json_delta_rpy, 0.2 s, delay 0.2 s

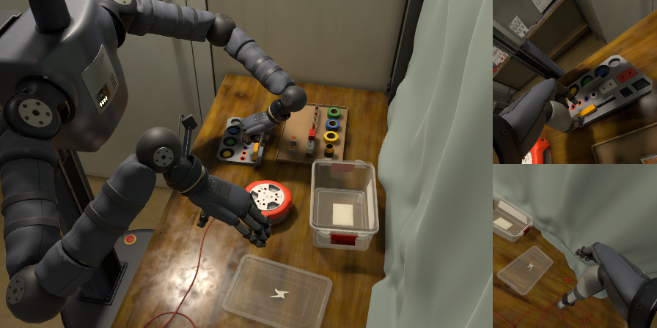R 490 -312 383, 0 0 -100, 100 0 0, 96, tips 15 -12 123, 21 106 124, 4 106 125, -13 107 122, -28 104 102. L 424 251 61, -5 0 -100, 100 5 -5, 15, tips 15 -26 125, 16 -68 126, 6 -44 74, -10 -40 66, -21 -39 59. Base. Camera 646 -854 1123, -16 68 -72, 98 19 -4

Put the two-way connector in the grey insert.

{"left": {"position": {"x": 4.6, "y": 0.7, "z": 4.1}, "rotation": {"roll": 0.0, "pitch": 0.0, "yaw": 7.4}, "grip": 0.19}}
